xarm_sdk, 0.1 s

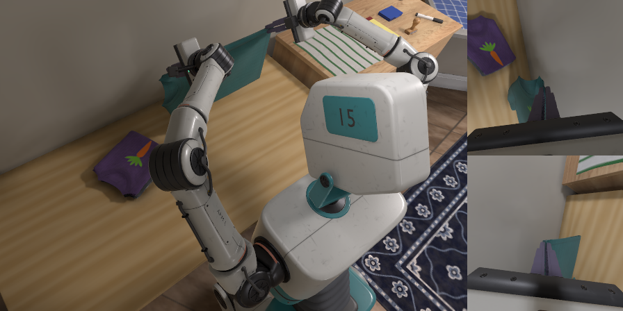R 647 -324 328, 74 3 -68, -68 -3 -74, 4. L 628 69 328, 74 3 -67, 67 3 74, 4. Base. Camera -59 455 1027, 41 -41 -81, -60 -79 10
right.set_servo_cartesian([646.8, -324.4, 327.7, -132.6, 0.0, -87.7])
right.set_gripper_position(24)
left.set_servo_cartesian([627.7, 69.0, 328.2, 132.3, -0.1, 92.5])
left.set_gripper_position(29)
base.move(0.0, 0.0, 0.0)

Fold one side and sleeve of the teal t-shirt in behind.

right.set_servo_cartesian([626.8, -322.5, 308.9, -134.6, 0.1, -87.7])
right.set_gripper_position(0)
left.set_servo_cartesian([607.5, 71.6, 309.2, 134.4, -0.1, 92.5])
left.set_gripper_position(41)
base.move(-0.3, 0.0, 0.0)
